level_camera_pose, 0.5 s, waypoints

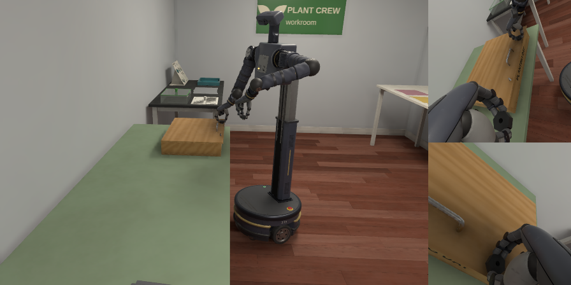R 66 670 2385, 0 100 0, -99 0 10, 26, tips 16 25 124, 23 65 125, 7 66 125, -11 43 56, -22 42 51. L 180 505 1910, 0 100 0, 60 0 -80, 25, tips 15 -26 124, 24 -66 125, 6 -67 125, -10 -43 56, -22 -42 51. Base. Camera 1588, 1 33 94, 100 -2 0
R516667846500600500401500510026t500500500i500500500m500500500r500500500l500500500 L545626728500600500560500420025t500500500i500500500m500500500r500500500l500500500 B500500500

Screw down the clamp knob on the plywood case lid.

R517667846500600500408500538010t503521494i498489497m499490497 L545626728500600500560500420011t501480494i499508498m499512495l501501501
